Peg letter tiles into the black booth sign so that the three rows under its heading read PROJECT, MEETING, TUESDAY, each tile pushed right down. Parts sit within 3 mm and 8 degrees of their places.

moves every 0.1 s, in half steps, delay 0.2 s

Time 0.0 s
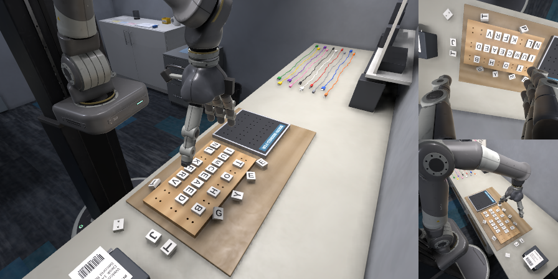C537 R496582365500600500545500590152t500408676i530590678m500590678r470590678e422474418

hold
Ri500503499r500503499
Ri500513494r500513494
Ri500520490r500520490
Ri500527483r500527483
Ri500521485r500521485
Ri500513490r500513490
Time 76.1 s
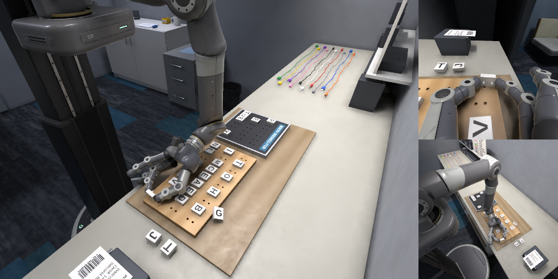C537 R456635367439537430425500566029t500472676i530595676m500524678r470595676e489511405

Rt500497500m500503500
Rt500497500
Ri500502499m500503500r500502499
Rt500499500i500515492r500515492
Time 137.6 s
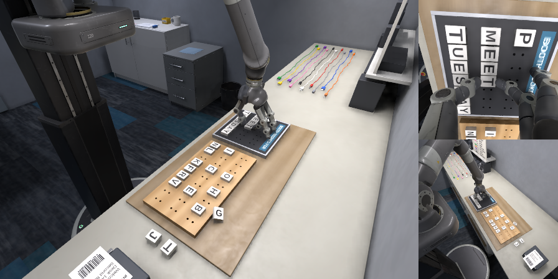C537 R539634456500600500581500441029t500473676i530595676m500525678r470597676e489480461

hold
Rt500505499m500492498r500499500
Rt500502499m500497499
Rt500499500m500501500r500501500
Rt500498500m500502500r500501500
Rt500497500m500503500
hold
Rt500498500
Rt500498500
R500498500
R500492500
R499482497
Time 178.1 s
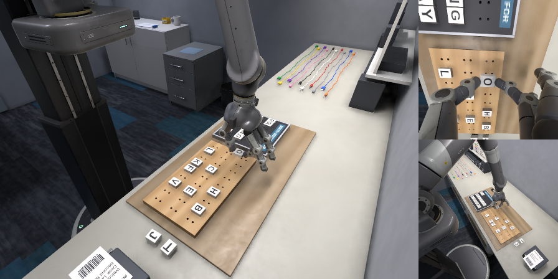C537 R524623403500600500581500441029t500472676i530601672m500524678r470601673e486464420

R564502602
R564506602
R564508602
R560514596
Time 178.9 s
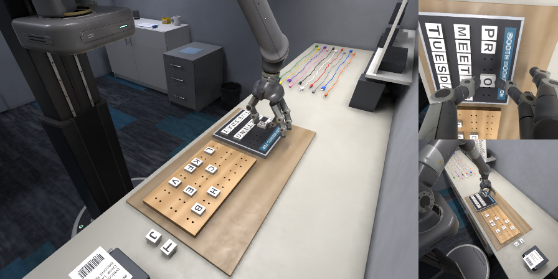C537 R552625447499600500581501441029t500472676i530595676m500524678r470595676e491479454

R505508509
hold
hold
hold
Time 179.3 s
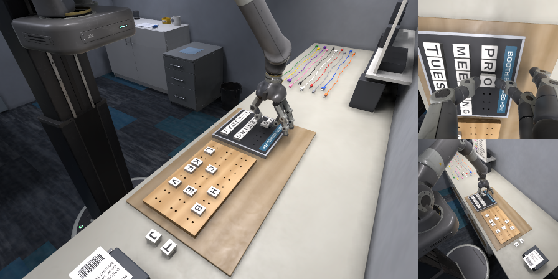C537 R556629453500600500581500442029t500472676i530595676m500524678r470595676e491485457

R499502497
R499508497
R500510500
R500510500
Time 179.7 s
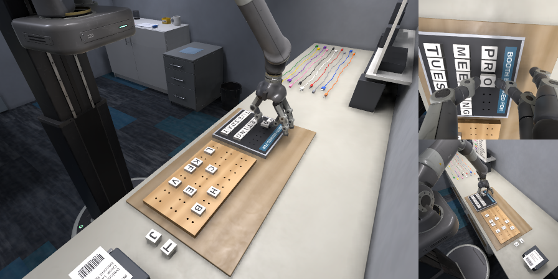C537 R556629453500600500581500442029t500472676i530595676m500524678r470595676e491485457

R500510500
R500512500
R500512500
R499512497
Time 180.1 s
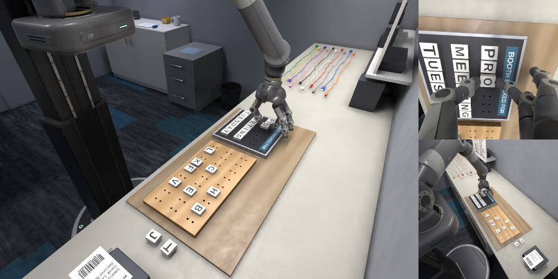C537 R556632453500600500581500442029t500472676i530595676m500524678r470595676e492487457

R501508498
hold
hold
R500502500t500504499m500495499
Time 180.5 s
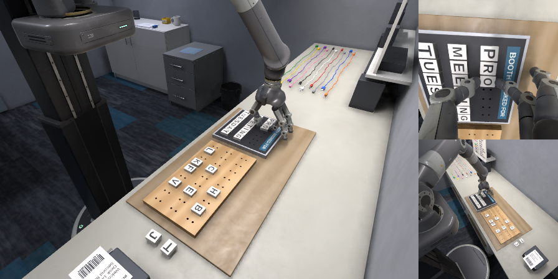C537 R556634453500600500581500442029t500472676i530595676m500524678r470595676e492489457

Rt500501500m500499500
Rt500498500m500501500
Rt500497500m500502500
Rt500497500m500503500
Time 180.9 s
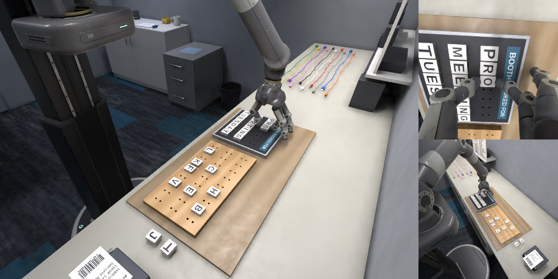C537 R556634453500600500581500442030t500472676i530595676m500525678r470595676e492489457

Rm500502500
Rt500498500i500502499m500503500r500502499
Rt500498500
R498498499t500497501m500503500
R498488499
R496474494t500499500i500502499m500501500r500502499
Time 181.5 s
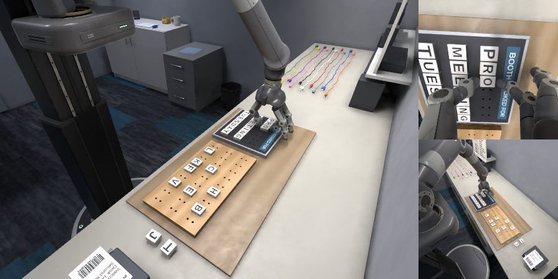C537 R556634453500600500581500442036t500469675i530596676m500528678r470596675e492489457

R485464483t500501500i500508496m500499500r500508496
R468464461i500518490m500499500r500518490
R447470433i500519488r500517490
R430478411i500516489r500513491
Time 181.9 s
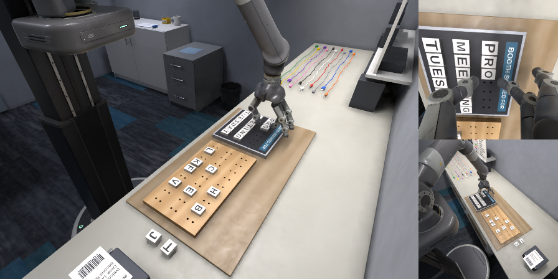C537 R553628451501600500581499442039t500468676i530601673m500530678r470601672e491484456

R422486405501498503500i500511491r500510492
R422490405i500507494r500508494
R423492404499498502500i500504496
R423494404i500503498r500504498
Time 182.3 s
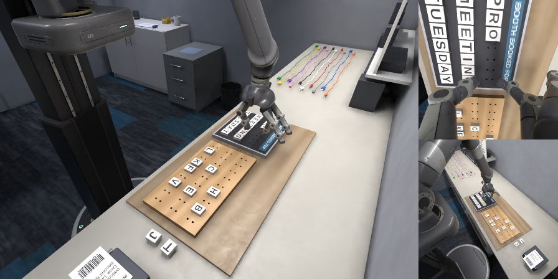C537 R538624431501600500582500442037t500468676i530621660m500529678r470619661e490471444

R423496404
R422498405502498501500r500501499
R422500405
R423500404500498500500
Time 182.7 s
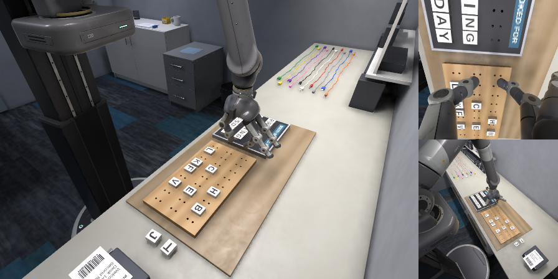C537 R521623410500600500582499443037t500468676i530625656m500529678r470624657e487463427

R423500404499498502500r500503497
R425500404r500504496
R425502404500498500500
R422506405
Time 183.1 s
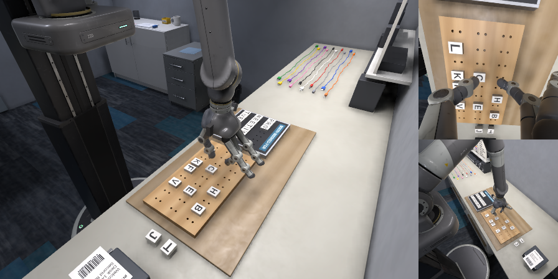C537 R504623389500600500583500445037t500468676i530625657m500529678r470622660e480459406

R422506405
R422508405499498502500
R423510404
R425512404500498500500
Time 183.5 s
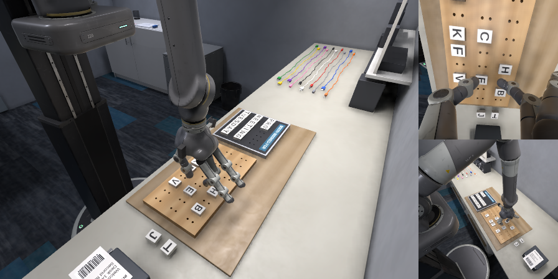C537 R486624368500600500584500446037t500468676i530625657m500529678r470622660e469459386

R425514404
R427518410
R434524419500500500500
R447526435
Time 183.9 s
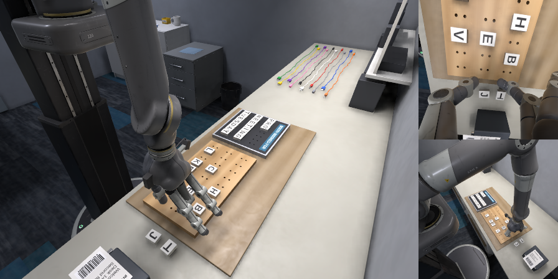C537 R470627347500600500585500447037t500468676i530625657m500529678r470622660e455462369

R465528458
R483522478
R494512493
hold
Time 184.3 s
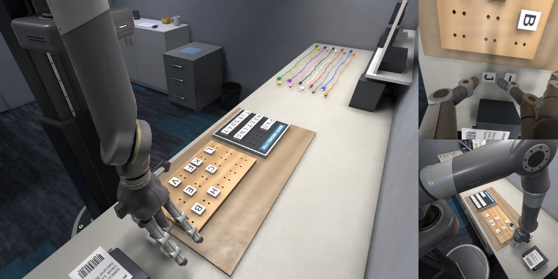C537 R459633334500600500585500448037t500468676i530625657m500529678r470622660e444468358

hold
hold
R502500501
R504504500500498500500
R506508500
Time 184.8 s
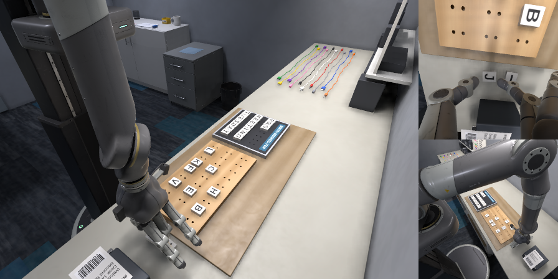C537 R459634334500600500585500447037t500468676i530625657m500529678r470622660e444470357

R506510500
R502510501
R500510500
R500512500
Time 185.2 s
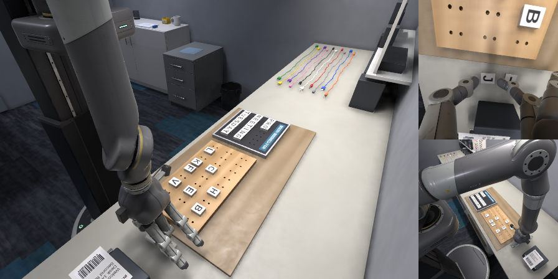C537 R460635334500600500586500448037t500468676i530625657m500529678r470622660e445471357

R500512500
R500510500
hold
hold
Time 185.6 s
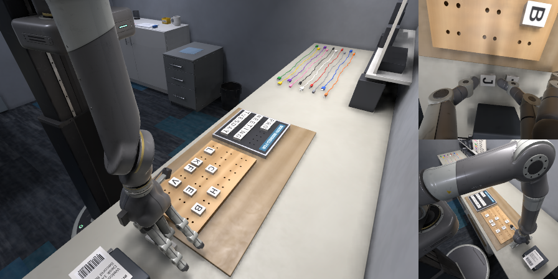C537 R460638334500600500586500448037t500468676i530625657m500529678r470622660e445474356

R500500500m500501500
Rt500502500m500499500r500503497
Rt500505500m500496500
Rt500505500
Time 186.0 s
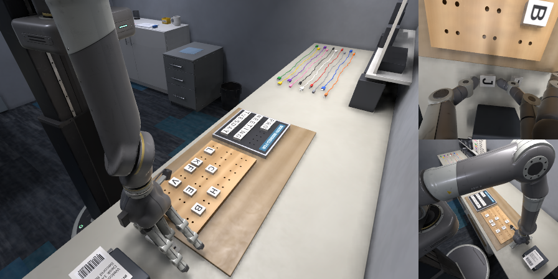C537 R460639334500600500586500448037t500468676i530625657m500529678r470622660e445474356

Rt500505500m500496500
Rt500501500m500499500
Rt500503499i500498501m500494498r500502498
Rt500506498i500494505m500489497r500498502
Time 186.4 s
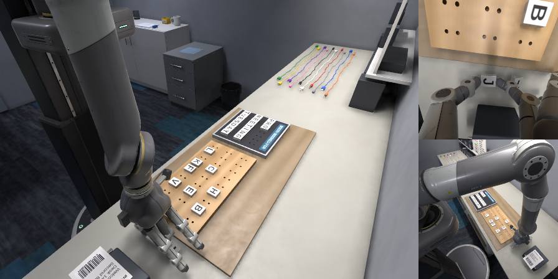C537 R460639334500600500586500448031t500472676i530625657m500527678r470621660e445474356

R500494500i500491508r500494505
R500482500t500507498i500492506m500489497r500492506
R507466509i500494504m500490497r500492506
R517454522i500495504r500494504
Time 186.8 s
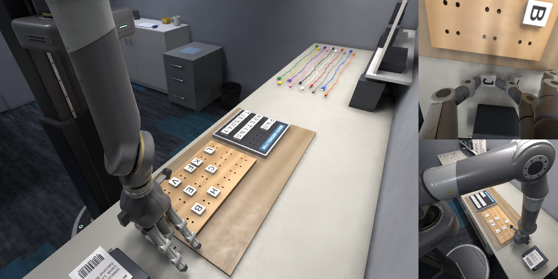C537 R460638334500600500586500448029t500473676i530615665m500525678r470617664e445474356

R539454548i500493504r500495503
R561462577i500494504r500496503
R574472593499502502500i500495503r500495503
R578480599i500495502
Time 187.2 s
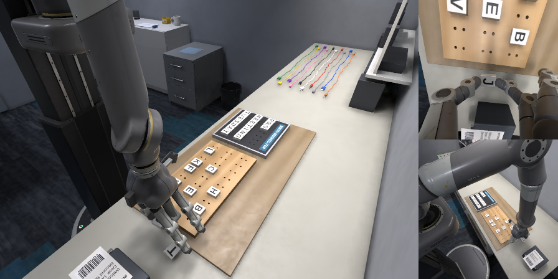C537 R466628341501600500585499448029t500473676i530607671m500525678r470608670e448465362

R578484599502502501500i500497501r500499500
R579488597i500497502r500498501
R578490599500502500500i500495502r500497502
R578492601500502500500
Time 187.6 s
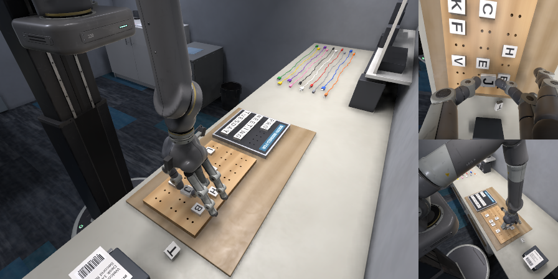C537 R484624363500600500585500447029t500473676i530601673m500525678r470604672e463460378

R580494600500502500500
R579496597500502500500i500498501r500500499
R578498599
R578500599500502500500r500499500
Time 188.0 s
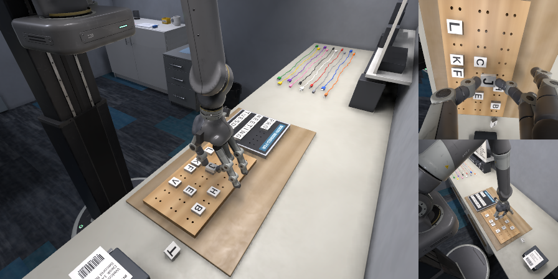C537 R501622385500600500584500445029t500473676i530596675m500525678r470601674e476458398

R580500600r500495502
R581500598501502498500e527518597
R579502597501502498500e523524596
R578506599r500497501e518530587
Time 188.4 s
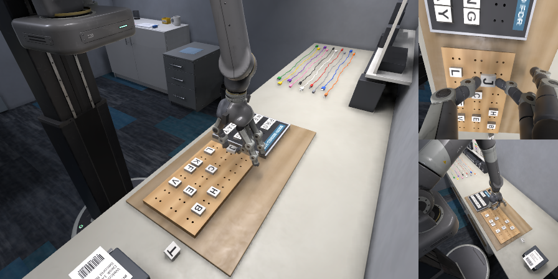C537 R519622407500600500583500444029t500473676i530595676m500525678r470598675e484461419

R578508599498502499500e516536582
R579510597e512542581
R574512593501502498500e510546571
R567516584
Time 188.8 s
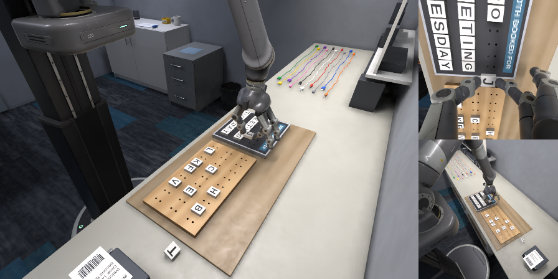C537 R537624429500600499582500442029t500473676i530595676m500525678r470595676e489468439

R552520562
R533522541
R518516520
hold
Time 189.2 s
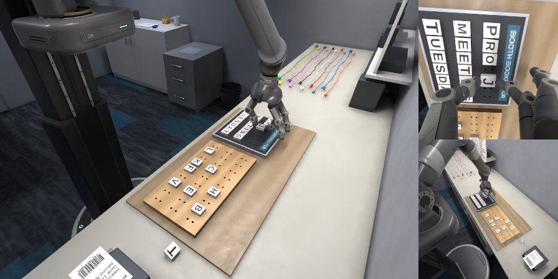C537 R550628446500600500581500442029t500473676i530595676m500525678r470594676e491478453

hold
hold
hold
R500504500
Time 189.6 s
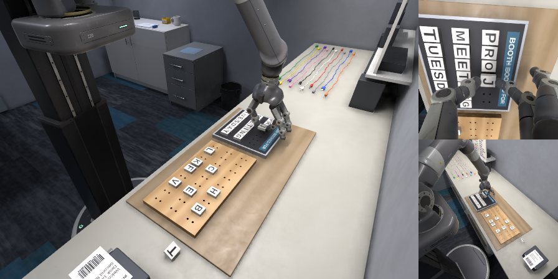C537 R551629447500600500581500442029t500473676i530595676m500525678r470594676e491482454

R498508499500502500500
R498510499
R500510500
R500510500
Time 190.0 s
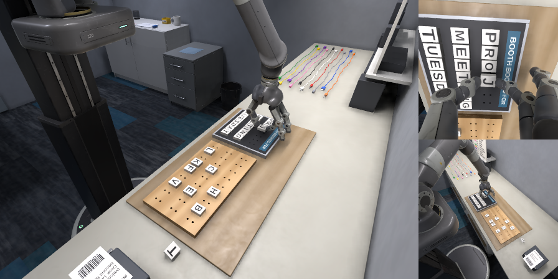C537 R551630447500600500581500441029t500473676i530595676m500525678r470594676e491482454

R501510498
R499512497
R498512499
R500510500
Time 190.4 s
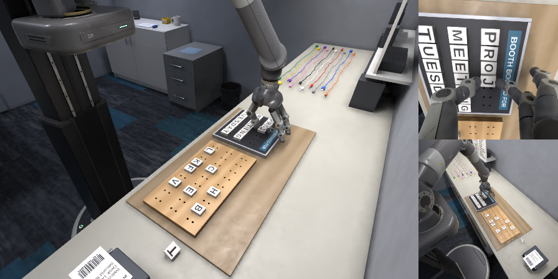C537 R551633447500600500581500441029t500473676i530595676m500525678r470594676e492484454

hold
hold
Rt500504499m500495499
Rt500501500m500499500
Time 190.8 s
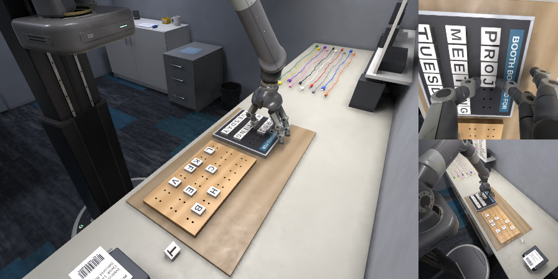C537 R551634447500600500581500441029t500473676i530595676m500525678r470594676e492486454

Rt500499500m500501500
Rt500497500m500502500
Rt500496500m500503500
hold
Rt500497500m500501500
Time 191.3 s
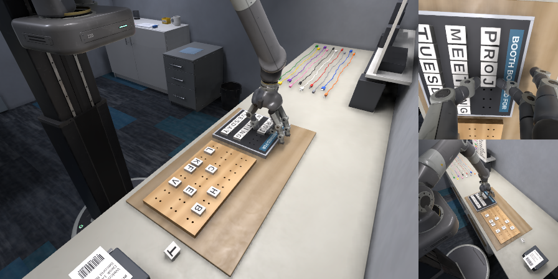C537 R551634447500600500581500441033t500471676i530595676m500527678r470594676e492486454

hold
R500496500t500498500
R500486500t500498500
R494472493i500502499r500502499
R482460480i500515492r500514493
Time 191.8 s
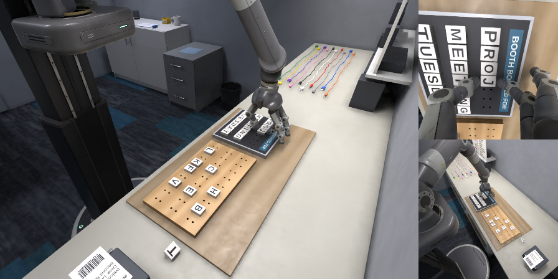C537 R551634447500600500581500441037t500469676i530595676m500529678r470594676e492486454

R463458459t500501500i500519489r500520489
R438466429t500501500i500521486r500517490
R422476410i500515489m500501500r500515490
R416484405i500510492r500511491
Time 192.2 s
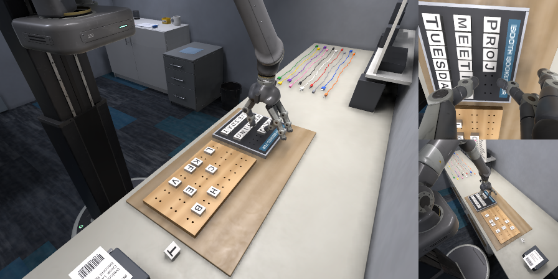C537 R545625441501600500581499441038t500468676i530610668m500529678r470610668e490476451

R414490404i500506495r500507494
R414494404r500504496
R415494402r500503497
R415498402
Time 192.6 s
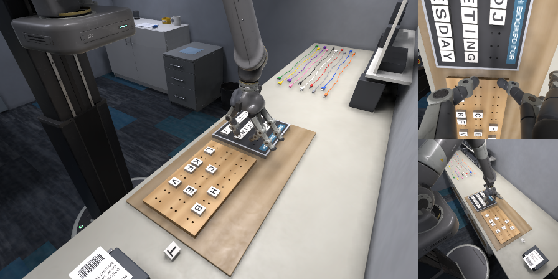C537 R527622420501600500581499441038t500468676i530623658m500530678r470620661e488464435

R415502402
R416504405r500503497
R416504403r500506494
R415508402
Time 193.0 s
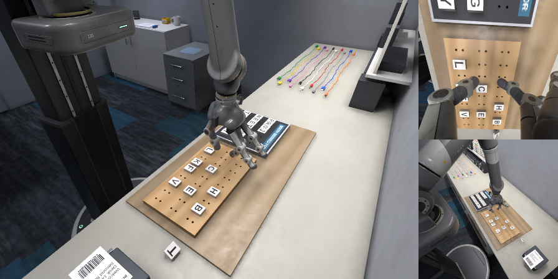C537 R508622398501600500581499441038t500468676i530624657m500530678r470618663e482459414

R417514408
R424518415
R439522432
R461526454
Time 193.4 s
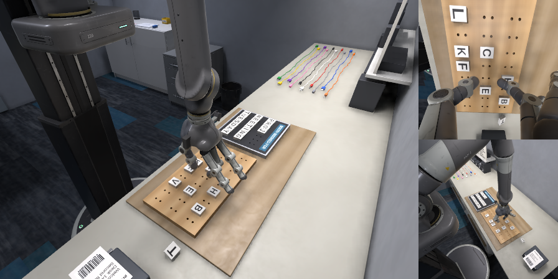C537 R489624377501600500581500441038t500468676i530624657m500530678r470619662e473458393

R478522474
hold
hold
hold
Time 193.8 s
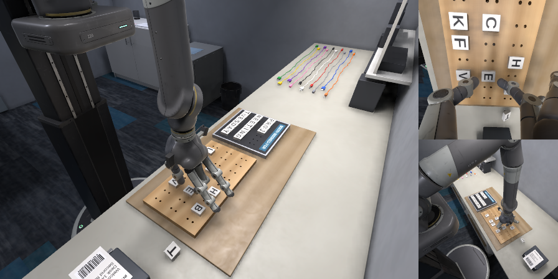C537 R481629368500600500581500441038t500468676i530624657m500530678r470619662e467463381

R500500500
R500502500
R502506501
R504510502
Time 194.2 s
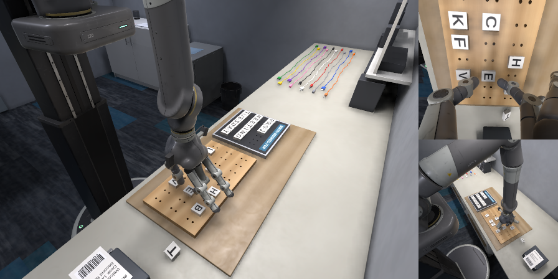C537 R481629368500600500581500441038t500468676i530624657m500530678r470619662e468463381

R504512502
R502510501
R500510500
R500510500
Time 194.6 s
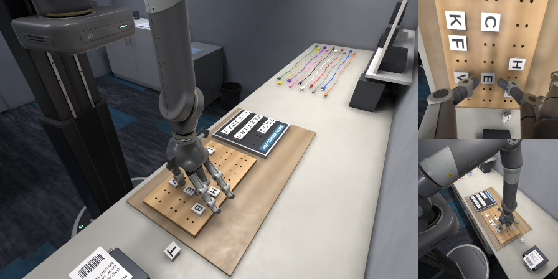C537 R482631368500600500581500441038t500468676i530624657m500530678r470619662e468465381

R500510500
R499510502
R499508502
hold
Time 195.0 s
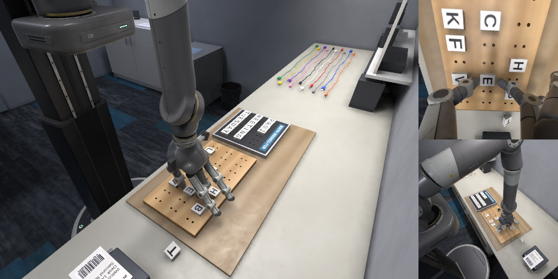C537 R482634368500600500581500441038t500468676i530624657m500530678r470619662e469467380

R500500500
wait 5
Rt500504500m500496500
Rt500505500m500495500
Rm500495500
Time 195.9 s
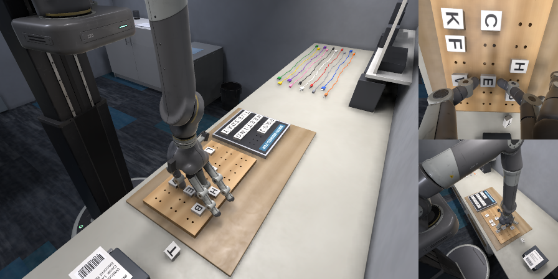C537 R482634369500600500581500441038t500468676i530624657m500529678r470619662e469468380

Rt500505500m500495500
Rt500502500m500496499r500505495
Rt500504498i500495504m500492497r500503498
R501500498t500506498i500493506m500489496r500498502
R500492500i500492506m500490497r500494504
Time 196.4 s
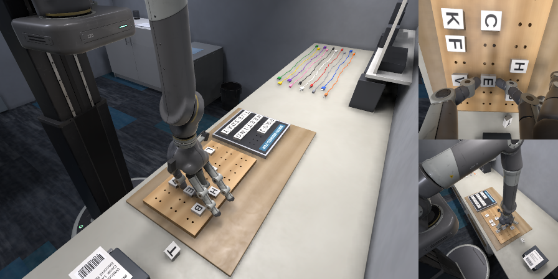C537 R482634369500600500581500441030t500472676i530624657m500526678r470619662e469468380

R499480502t500508498i500492506m500490497r500492506
R509466510i500492506r500492506
R521458524i500492505r500492505
R545462549i500492505
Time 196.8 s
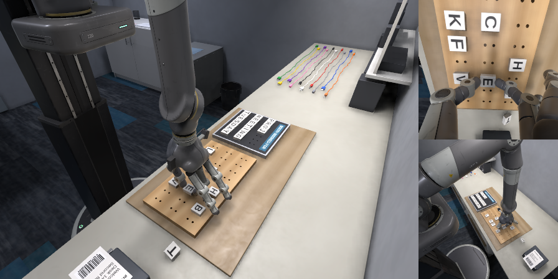C537 R482631369500600500581500441029t500472676i530614665m500524678r470613667e469466381

R567472575i500492505
R580482589i500492505r500495503
R581488592i500492504r500493504
R580492591i500493503r500494503
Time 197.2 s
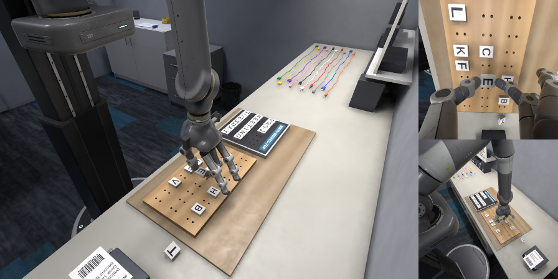C537 R494624381501600500581499441029t500472676i530604672m500524678r470605671e473459392

R580494589
R580498591i500497502r500498501
R580500591r500497501
R581502592
